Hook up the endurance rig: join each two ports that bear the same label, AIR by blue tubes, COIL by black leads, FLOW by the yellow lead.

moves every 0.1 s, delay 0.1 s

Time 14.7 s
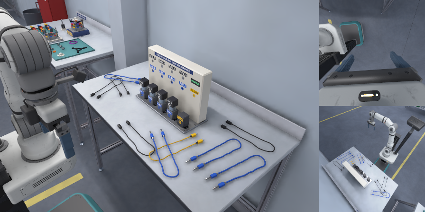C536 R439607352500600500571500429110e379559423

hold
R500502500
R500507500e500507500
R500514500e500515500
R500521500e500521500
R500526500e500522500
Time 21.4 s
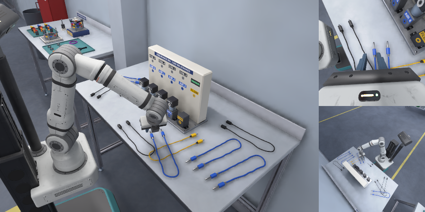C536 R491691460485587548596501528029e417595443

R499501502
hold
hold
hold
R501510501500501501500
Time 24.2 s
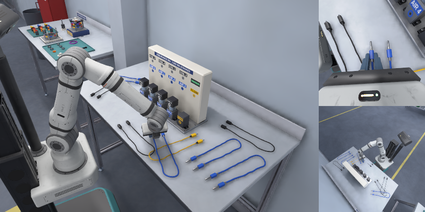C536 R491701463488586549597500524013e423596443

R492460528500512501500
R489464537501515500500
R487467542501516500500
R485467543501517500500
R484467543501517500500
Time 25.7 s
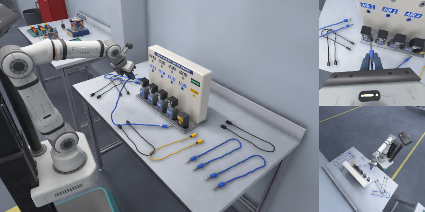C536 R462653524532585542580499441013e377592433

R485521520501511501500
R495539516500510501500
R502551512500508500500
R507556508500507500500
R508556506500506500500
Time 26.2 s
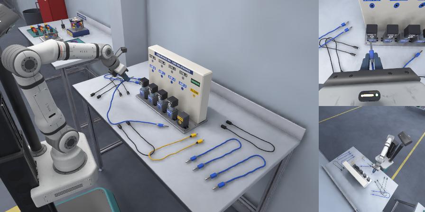C536 R457669533539585537569500427013e385591440

R509554506500505500500
R508551507500505500500
R505542508500504500500
R502531509500503500500
R501517507
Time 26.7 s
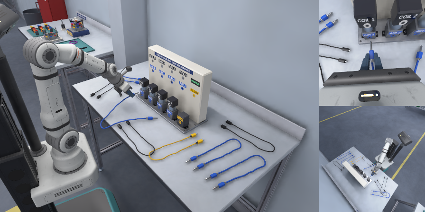C536 R461694536542585533562500422013e394591453

R501508505
R502502502
R502500501
hold
hold
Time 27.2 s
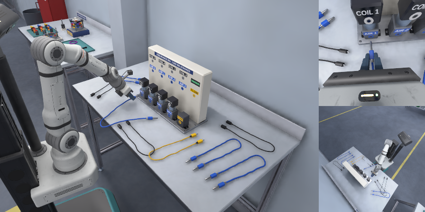C536 R461699539542585533561500421013e397591458

hold
R503500501501500499500
R507499503
R510500505
R511500507
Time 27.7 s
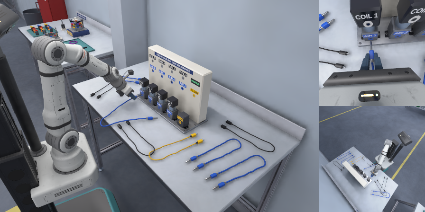C536 R464698540543584533561500421013e398592459

R511500508
R510499508
R511499508
R512499509
R514499510
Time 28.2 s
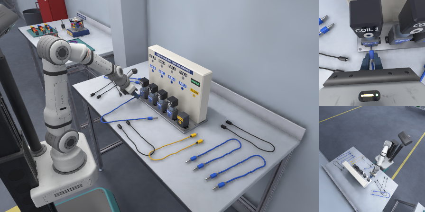C536 R468699543542585533561500421013e400592462

R512499509
R515499512
R518500513
R519499514
R516499512
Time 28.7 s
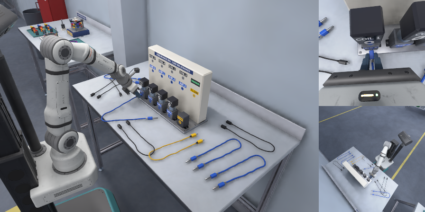C536 R471699545541586532561500421013e403593466

hold
R512499508
R507499505
R502499501
R499499499
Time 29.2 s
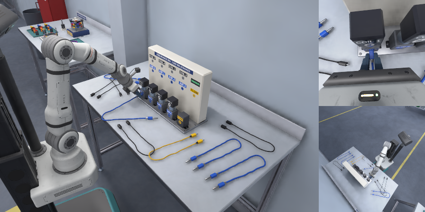C536 R471699545541585532561500421013e403593466

R498499498
hold
R498498497
hold
hold
R499499499
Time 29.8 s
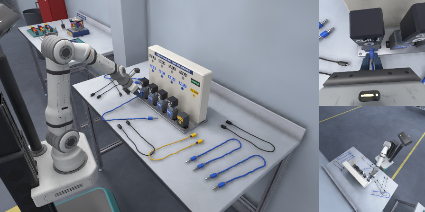C536 R471699545542584533561500421013e402593465

hold
hold
hold
R500500500
hold
hold
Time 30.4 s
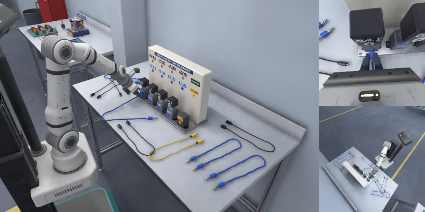C536 R471699545542584533561500421013e403593465

hold
R498499499500500500516
R497498498
R497498497
R499497498
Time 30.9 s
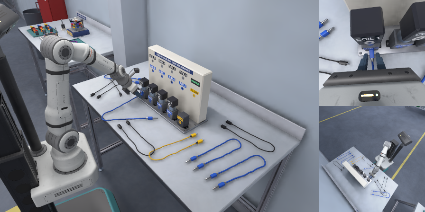C536 R470698544542584533561500421029e402593464

R496491496500501499500
R491482491500502499500
R491474481500506500500
R497473470500510501500
R510481457500516501500
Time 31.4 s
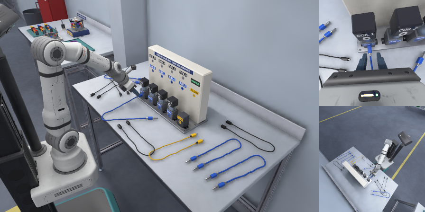C536 R467690539545584531557500418029e397591457

R521490446499521502500
R528496438499525502500
R529497436499526502500
R525500443499525501500
R520506454499522501500
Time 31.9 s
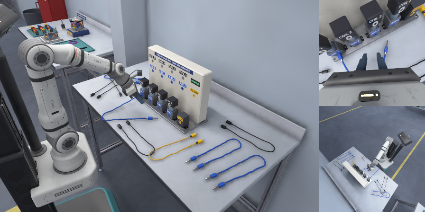C536 R478686510550586511521501402029e390591447

R512512472499517501500
R505515486499511501500
R502512496499506500500
R502506499
hold
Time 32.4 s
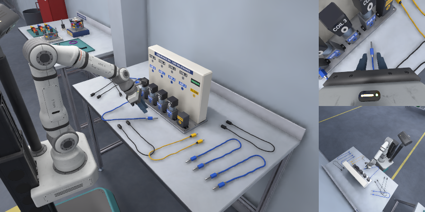C536 R483691499550586499498500400029e392591449

R501500500
hold
hold
R503510500
R507520501500500501500
R509524501
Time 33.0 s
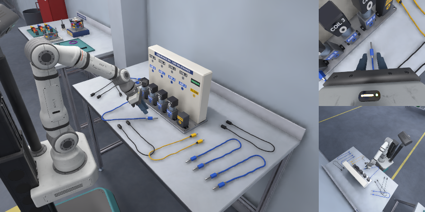C536 R484694499550586499498500400029e394591450

R508521500
R504516500
R503513500
R502511500
R502510500
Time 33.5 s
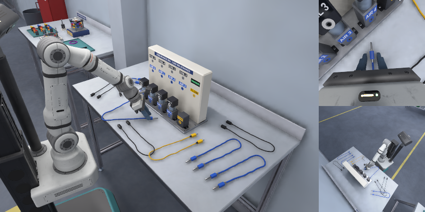C536 R487704499550587499498500400029e402592456

R501506500
hold
R500502500500500500471
hold
hold
